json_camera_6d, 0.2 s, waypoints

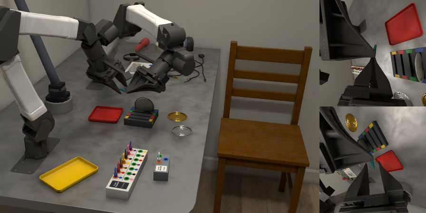R -125 -62 1316, 26 60 75, -55 73 -40, 30. L -105 -54 1316, -65 75 -11, 41 47 78, 2. Camera 656, 2 -90 -43
{"right": {"position": [-0.125, -0.062, 1.316], "rotation": [0.792, 0.313, -0.524, -0.552, 0.734, -0.396], "gripper": 0.030}, "left": {"position": [-0.105, -0.054, 1.316], "rotation": [-0.639, -0.461, 0.616, 0.413, 0.470, 0.780], "gripper": 0.002}}

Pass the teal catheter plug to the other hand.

{"right": {"position": [-0.132, -0.073, 1.302], "rotation": [0.784, 0.320, -0.531, -0.562, 0.730, -0.390], "gripper": 0.030}, "left": {"position": [-0.105, -0.054, 1.317], "rotation": [-0.639, -0.460, 0.616, 0.414, 0.469, 0.780], "gripper": 0.000}}
